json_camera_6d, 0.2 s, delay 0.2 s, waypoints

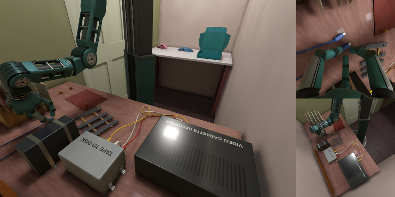R -444 85 594, 16 62 77, 97 -23 -2, 20, tips 0 -18 153, 16 9 152, -16 9 152. Base. Camera 438, 1 -85 -52
{"arm": {"position": [-0.444, 0.085, 0.594], "rotation": [-0.163, -0.751, 0.640, 0.974, -0.226, -0.018], "gripper": 0.020, "thumb": [0.000, -0.018, 0.153], "index": [0.016, 0.009, 0.152], "middle": [-0.016, 0.009, 0.152]}, "base": [0.000, 0.000, 0.000]}

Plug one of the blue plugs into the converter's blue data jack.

{"arm": {"position": [-0.439, 0.099, 0.619], "rotation": [-0.162, -0.751, 0.640, 0.974, -0.226, -0.018], "gripper": 0.017, "thumb": [0.000, -0.015, 0.153], "index": [0.014, 0.008, 0.152], "middle": [-0.014, 0.008, 0.152]}, "base": [0.000, 0.000, 0.000]}
